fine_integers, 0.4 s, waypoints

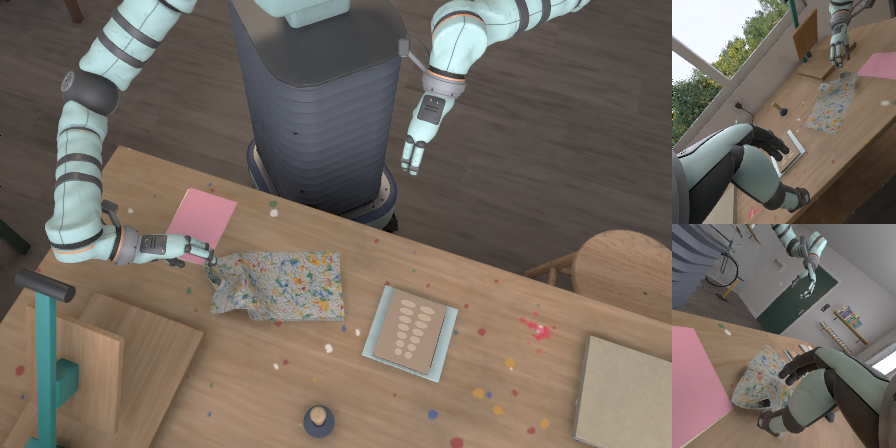R 434 -430 72, 14 31 -94, 38 86 34, 48, tips 13 9 105, 18 69 105, 3 70 105. L 470 -30 212, 0 0 -100, -71 71 0, 48, tips 12 -9 104, 18 -69 105, 3 -70 105. Camera 888 -377 968, -41 20 -89, 42 91 1
43350,-42986,7160,6231,29605,5131,4793,1267,911,10454,1779,6930,10548,293,6998,10533,47032,-2987,21229,12009,-28992,46,4769,1230,-942,10434,1815,-6934,10491,318,-7009,10542

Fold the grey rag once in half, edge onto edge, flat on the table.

43551,-42575,7216,6182,29668,5071,4885,1263,828,10476,1775,6952,10548,345,7105,10533,47035,-2986,21216,12011,-28993,44,4771,1233,-893,10512,1836,-6989,10562,311,-7039,10527
